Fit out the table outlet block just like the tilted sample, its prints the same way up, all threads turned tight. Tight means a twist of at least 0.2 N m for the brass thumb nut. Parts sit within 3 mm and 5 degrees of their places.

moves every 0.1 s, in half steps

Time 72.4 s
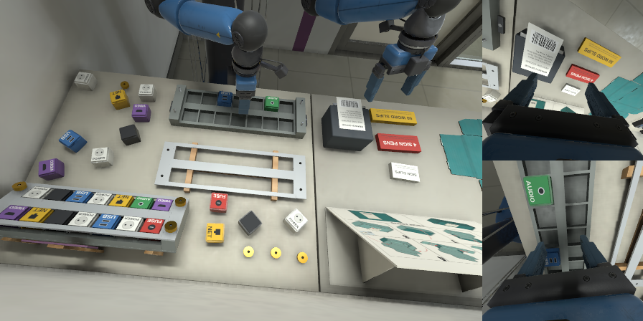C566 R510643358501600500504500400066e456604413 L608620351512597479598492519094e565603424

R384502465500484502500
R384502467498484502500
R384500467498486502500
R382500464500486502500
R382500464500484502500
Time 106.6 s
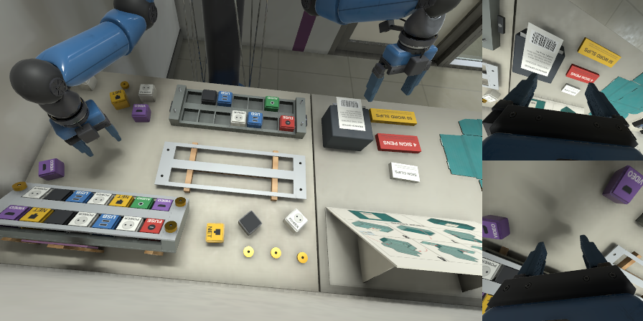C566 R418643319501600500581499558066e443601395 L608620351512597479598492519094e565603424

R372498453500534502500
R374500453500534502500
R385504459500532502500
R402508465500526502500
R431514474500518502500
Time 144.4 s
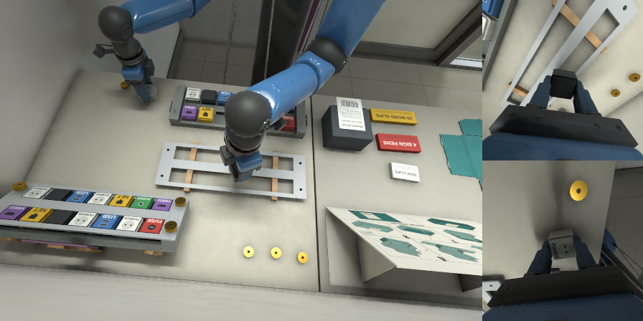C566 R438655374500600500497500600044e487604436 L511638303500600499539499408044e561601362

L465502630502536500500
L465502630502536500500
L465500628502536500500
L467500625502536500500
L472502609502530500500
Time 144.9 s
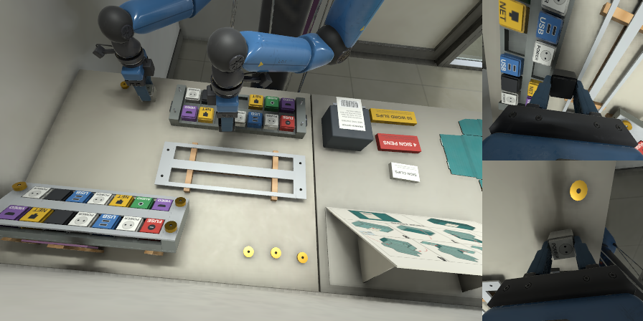C566 R438655374500600500497500600044e487604436 L502638338500600499505499400044e568604377

L477506586502524500500
L484524554502516500500
L490542529502508500500
L494546511
L500540502
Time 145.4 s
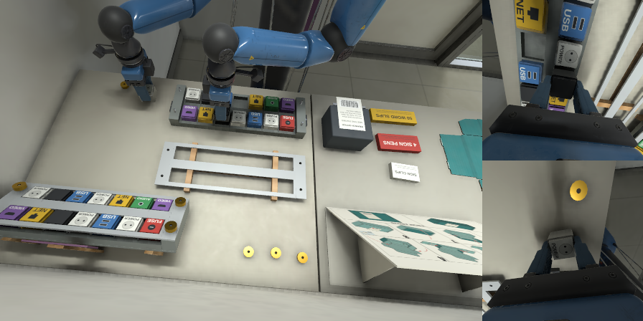C566 R438655374500600500497500600044e487604436 L499646352500600500492500400044e571604380

L500524500
hold
hold
hold
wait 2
L502504500
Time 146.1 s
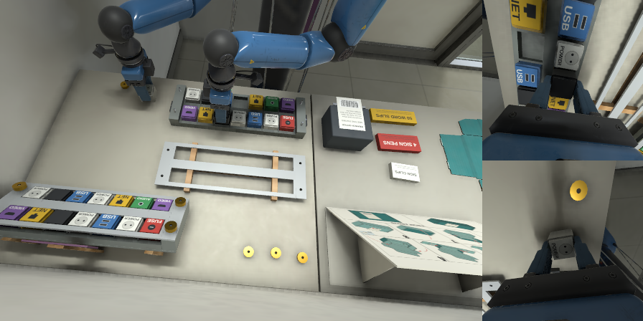C566 R438655374500600500497500600044e487604436 L499648352500600500492500400044e572604380

L502508500
L500510500
L500510500
L500510500
L500510500
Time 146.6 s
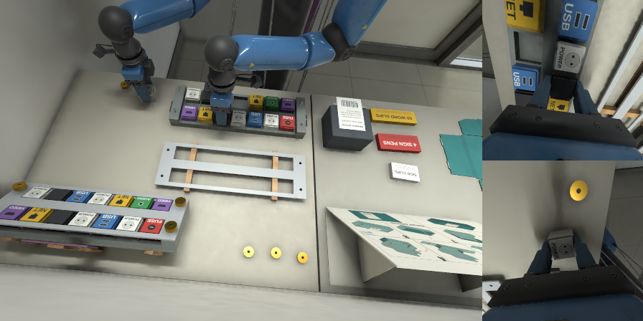C566 R438655374500600500497500600044e487604436 L499652352500600500492500400044e573604380

L500510500
L500508500500500500511
L500506500
hold
hold
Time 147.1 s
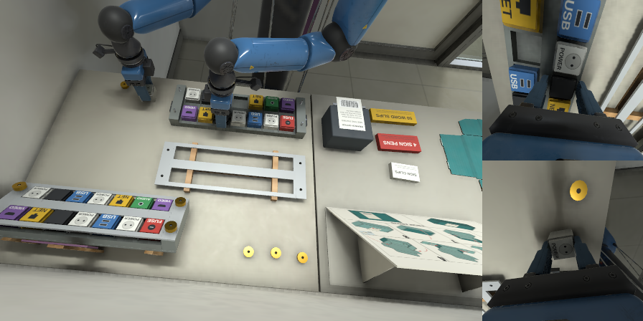C566 R438655374500600500497500600044e487604436 L499653352500600500492500400055e573604380

hold
hold
R500480500 L500480500
R502458500500502500500 L503462496
R508440499500510500500 L512454486
R516432498500522500500 L526456474
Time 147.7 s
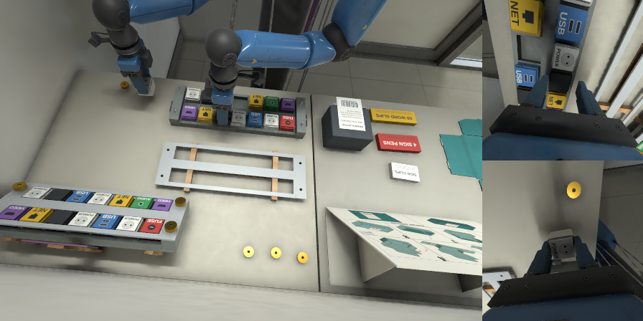C566 R439647374500600500501500600044e487604436 L500647350500600500492500400055e572604380

R535444497500542500500 L545472456
R551464495500562500500 L561490440
R563482495500576500500 L571498432
R569496496500586498500 L571500428
R569502496500588498500 L571500428
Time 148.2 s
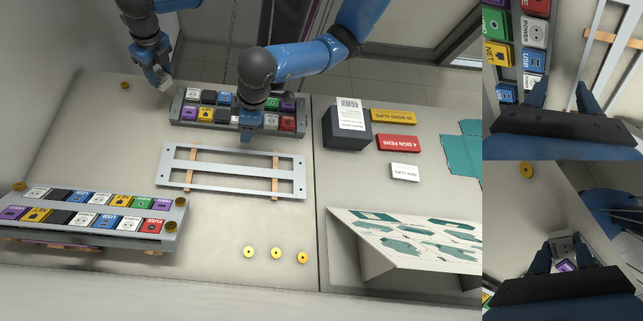C566 R455638372499600500565501576044e487603441 L518643332499600501492501400055e577604381

R568500494498586498500 L571500430
R568500494498586498500 L569500429
R568502494500586498500 L569500427
R567502496500586498500 L567504433
R567500496500586498500 L559508440
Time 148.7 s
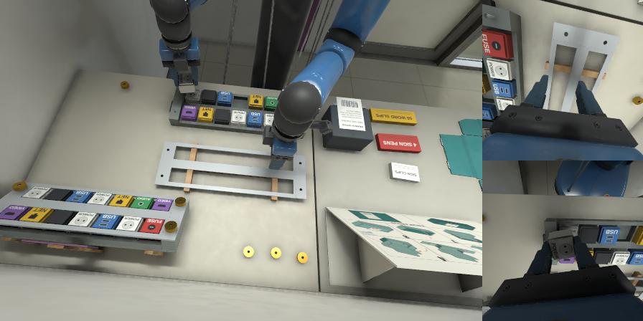C566 R474638371499600500600501505044e482602447 L537643313499600501492501400055e576604380

R568500494498586498500 L548512450
R568500494498586498500 L533518466
R568500494500586498500 L519522481
R568500494500586498500 L507514491
R568500494500586498500 L503504496
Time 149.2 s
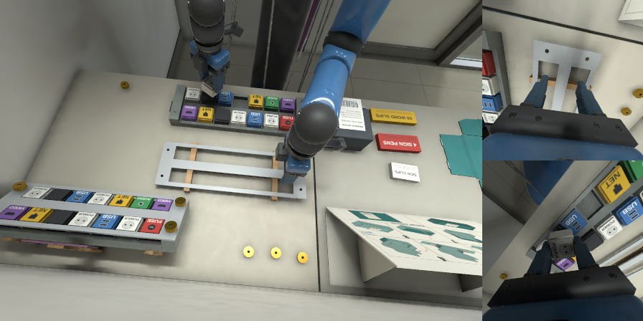C566 R490638369499600500577500436044e476603445 L543647307500600501492501400055e576604378

R570500494500588498500
R572500494500588498500
R568502494500584498500
R559504495500574500500
R543518496500556500500
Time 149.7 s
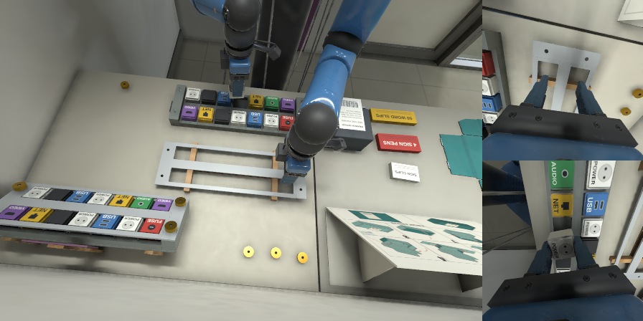C566 R510639368499600500504500400044e475604436 L543647306500600500492500400055e576604378

R527538498500536498500
R514546498500518498500
R504542499
R500526500
R500510500
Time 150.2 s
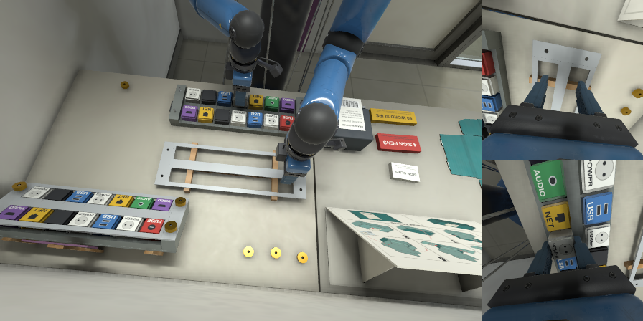C566 R512649368500600500492500400044e474604436 L543647306500600500492500400055e576604378

hold
hold
hold
R500502500
R500506502
R500510502
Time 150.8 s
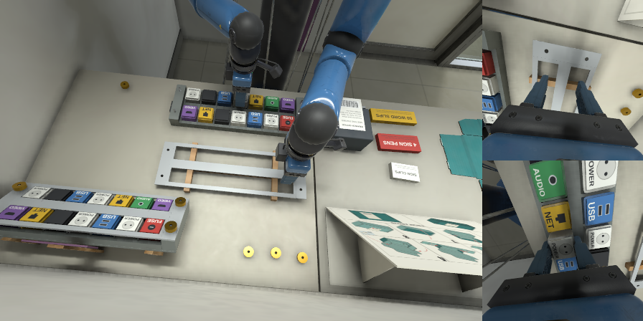C566 R512649368500600500492500400044e474604436 L543647306500600500492500400055e576604378

R500510500
R500510500
R500510500
R500510500
R500508500498500500511
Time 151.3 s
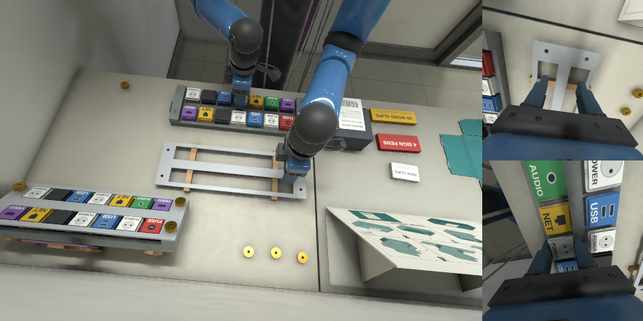C566 R512653368500600500492500400044e474604437 L543647306500600500492500400055e576604378

R500506500
R500502500500500500500
R500500500
hold
hold
R500482500 L500498500
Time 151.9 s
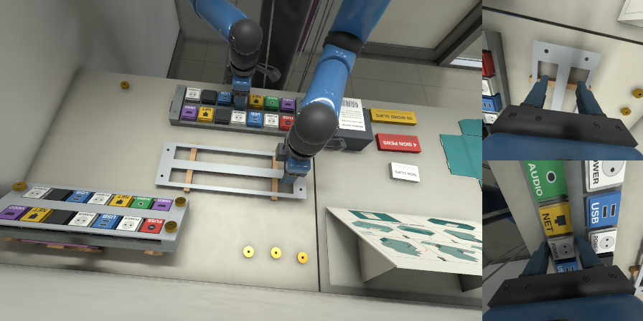C566 R512653368500600500492500400055e474604437 L543647306500600500492500400055e576604378

R498462498500496500500
R493452491500484500500
R487454482500470500500
R478472469500450500500
R470490457500432500500
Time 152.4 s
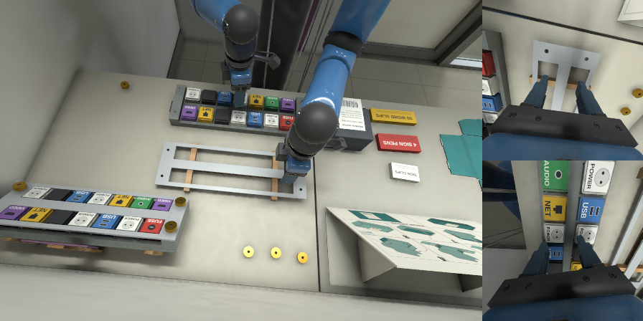C566 R508643362501600500523499403055e476604434 L543647306500600500492500400055e576604378

R465498450502420502500
R462500446500414502500
R462500446500412500500
R462500446500410500500
R462500446500410500500
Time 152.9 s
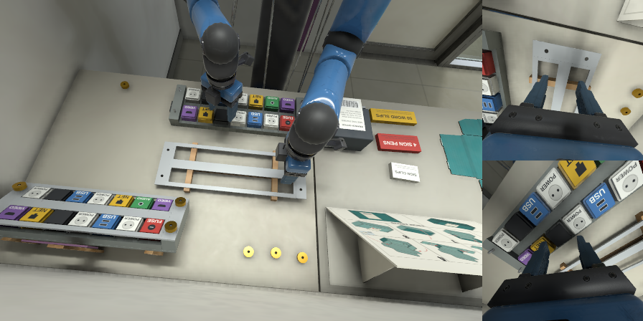C566 R498643347501600501587500451055e480604424 L543647306500600500492500400055e576604378

R462500446498412502500
R462498446498412502500
R461498448500410500500
R461500448500412500500
R462500446500412502500
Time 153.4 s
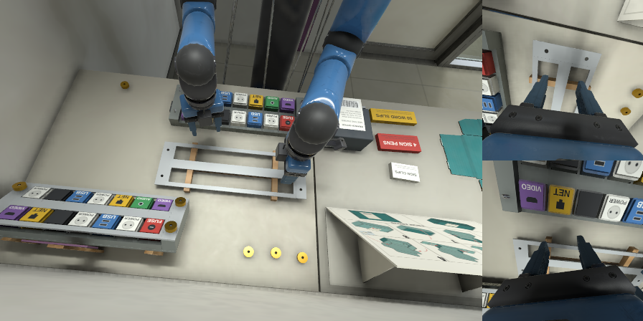C566 R487643333500600500595500532055e481603411 L543647306500600500492500400055e576604378

R463498446500410502500
R463498446498410500500
R462500446498412500500
R461500448500414500500
R467504453500420500500
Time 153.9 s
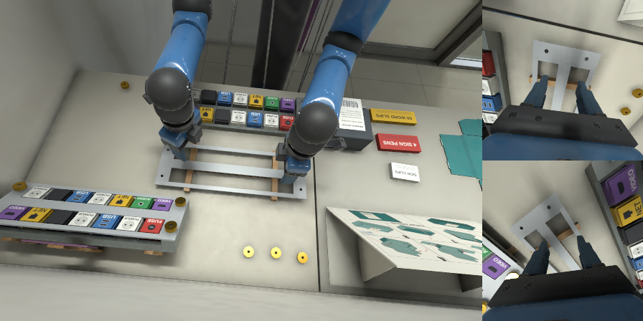C566 R477643319500600500546499589055e479599397 L543647306500600500492500400055e576604378

R472510459498432502500
R480518473498452502500
R488520484500472500500
R495514493500486500500
R498504498
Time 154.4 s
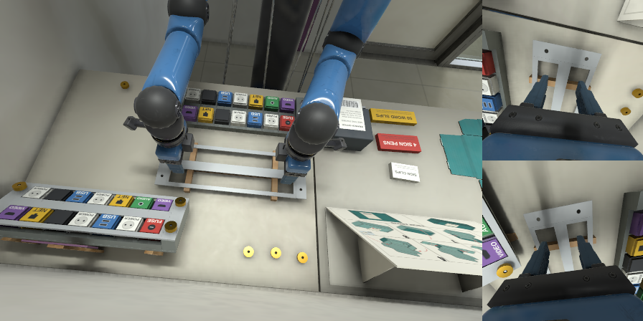C566 R472647312500600500508500600055e477597391 L543647306500600500492500400055e576604378

hold
hold
R500512500 L500514500
R500526500 L500526502
R500532500 L500532502
R500532500500500500460 L500532500500500500460
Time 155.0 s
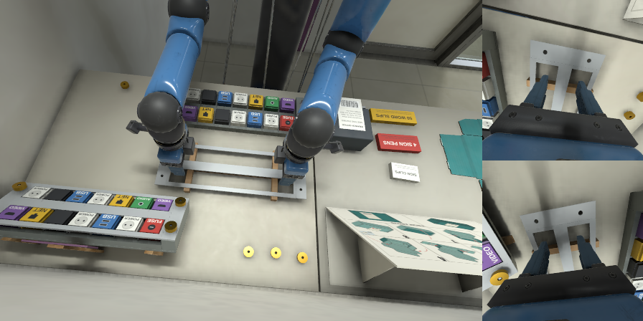C566 R472651312500600500508500600055e477597392 L543651306500600500492500400055e576604378

R500522500500500500460 L502522500500500500460
R500510500500500500460 L502510502500500500460
hold
R500500502500500500462 L500500500500500500474
hold
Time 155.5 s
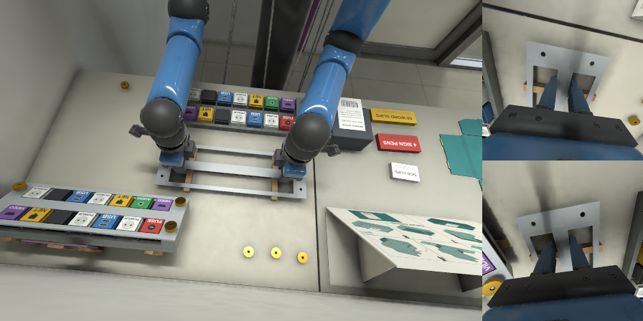C566 R472655312500600500508500600026e477597392 L543655307500600500492500400026e576604379

hold
L500500500
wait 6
R500480512 L501482510
R500460524 L501462522
R504446543 L504446543
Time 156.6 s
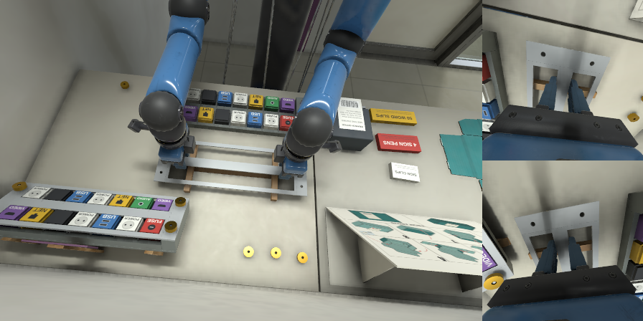C566 R472653314500600500508500600026e477598394 L543653308500600500492500400026e577604381

R505444561 L505444561
R507462578 L507462578
R507484588 L507484588
R507496590 L507496590
R507498590 L507500590500500500500
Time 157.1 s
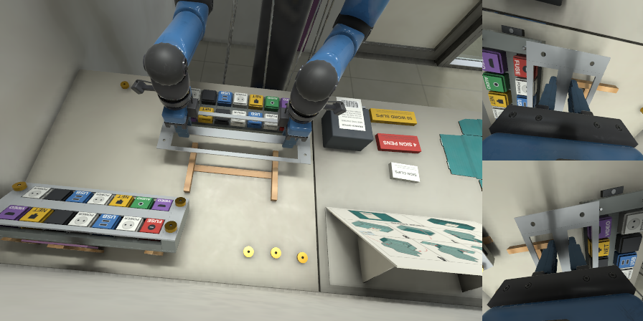C566 R474643333500600500508500600026e479603413 L545643327500600500492500400026e586603396

R507500590 L507500590
R507500588 L507500588
R506502580 L506502582
R506504570 L506504570
R503508547 L505508547
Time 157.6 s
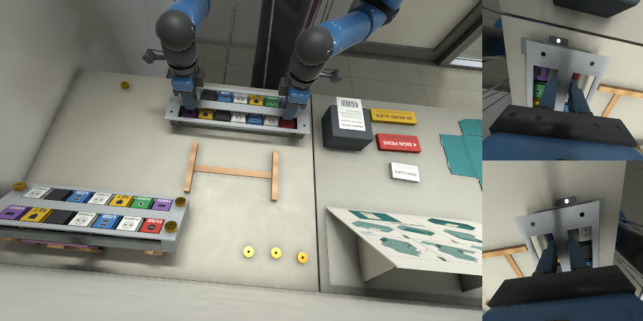C566 R476643357500600500508500600026e480604436 L547643351500600500492500400026e604597407

R502512529 L502512529
R500508512 L500510512
hold
L500500500
hold
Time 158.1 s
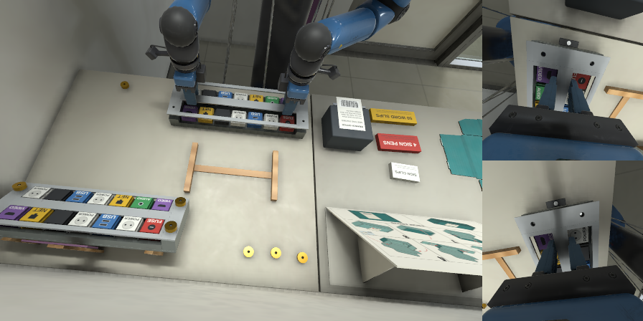C566 R476645362500600500508500600026e480603440 L547645356500600500492500400026e608595408

R500500500
R500502500 L500502500
R500504500 L500504500
R500506500 L500506500
R500506500 L500506500
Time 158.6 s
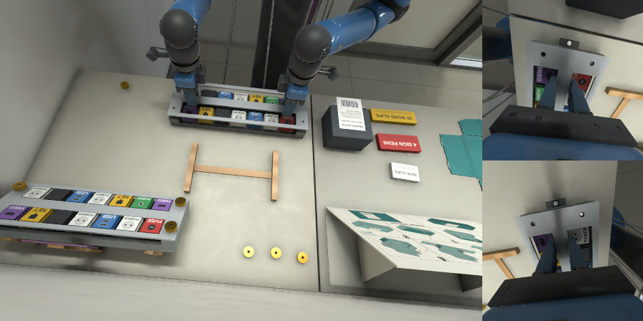C566 R476647362500600500508500600026e480603440 L547646356500600500492500400026e608595408

L500504500
R500500500
hold
hold
R500504500 L500504500
R500508500 L500508500
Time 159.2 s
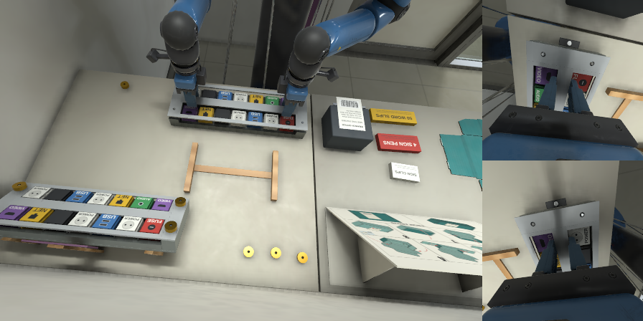C566 R476647362500600500508500600026e480603440 L547647356500600500492500400026e608595408

R500506502 L500508500
R500506502500500500512 L500506500500500500512
hold
hold
hold
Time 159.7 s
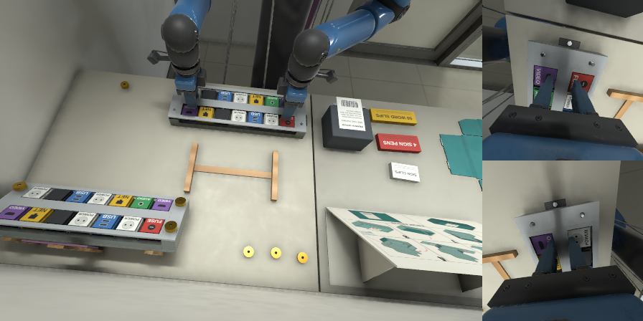C566 R476649362499600500508500600029e480603441 L547649356500600500492500400038e608595408

L500500500
hold
R500500498
hold
R500500500
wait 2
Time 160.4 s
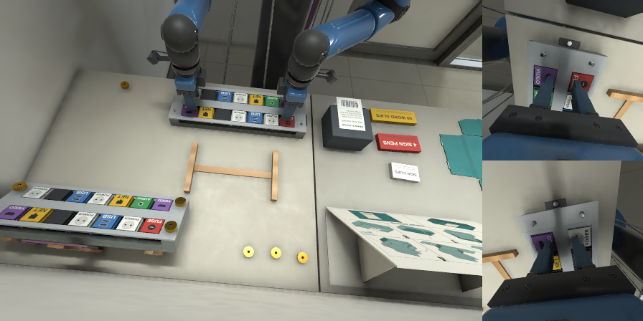C566 R476649362500600500508500600038e480603441 L547649356500600500492500400038e608595408

R490482511 L499484494500500500506
R476464523 L499472482
R456460540 L496472459
R435464557 L492478434500498500500
R418478575 L487488409
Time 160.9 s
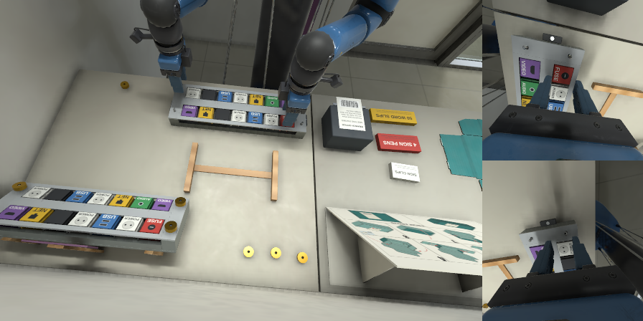C566 R464640373500600500508500600038e484602446 L546643345500600500493500400044e599599406

R409492584 L486496391500498500500
R414500576 L487500383498496500500
R428502566 L487500381498496498500
R449500547 L487500381500496498500
R467500530 L487500381
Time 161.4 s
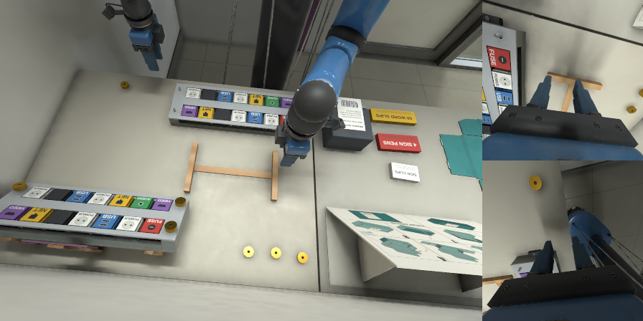C566 R446640389501600500508500600038e498600447 L542643316500600501496501400044e578604384

R484500514 L487500383498498500500
L485500383498496500500
L485498383498496500500
L485498383498496500500
L485500383
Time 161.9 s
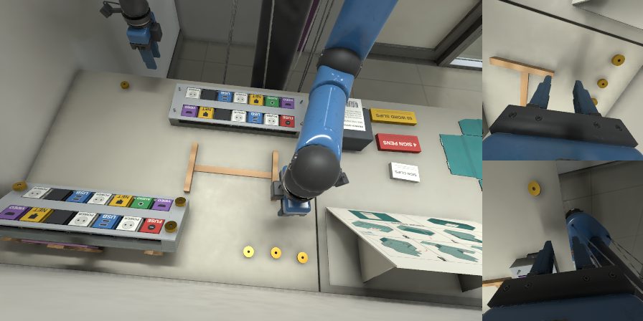C566 R444640391500600500508500600038e499600446 L538643280500600501499501400044e567600355

L487504385498498500500
L487522395498496500500
L489540411
R500500502 L491546438
L493540465
